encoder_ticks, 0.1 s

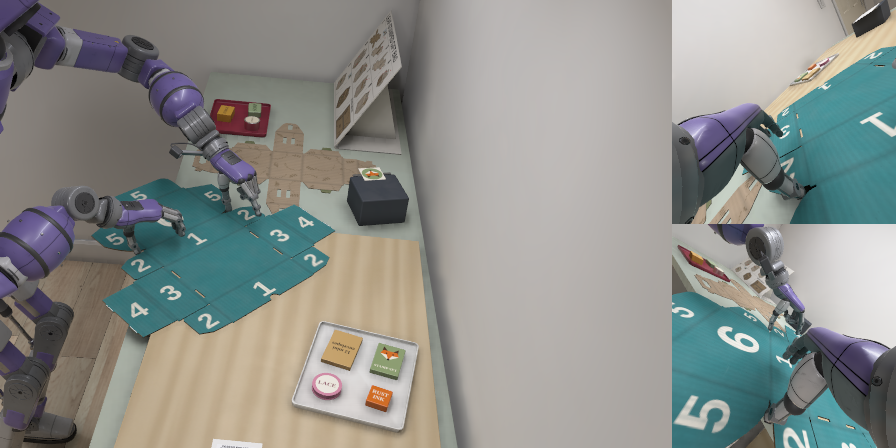R joints 37 46 -45 138 13 -56 34, 401 -50 45, 28 19 -94, 77 54 34, 81, tips 14 -2 124, 21 94 125, 4 94 125, -12 95 122. L joints 83 49 -79 103 36 -31 38, 571 89 46, 28 -19 -94, -77 55 -34, 55, tips 15 1 125, 15 -94 125, 6 -43 74, -10 -40 66. Torso joints 443. Base. Camera 715 -1323 1038, 4 81 -58, 99 2 10
2468,2567,1535,3614,2192,1410,2435,81,14,-2,124,21,94,125,4,94,125,-12,95,122,2997,2606,1147,3224,2455,1700,2484,55,15,1,125,15,-94,125,6,-43,74,-10,-40,66,443,0,0,2048

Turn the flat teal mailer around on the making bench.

2490,2464,1490,3595,2138,1340,2424,79,16,0,124,21,95,125,4,94,125,-12,95,122,3046,2544,1114,3111,2525,1738,2429,54,16,0,125,15,-95,125,6,-43,75,-11,-40,66,444,0,0,2048
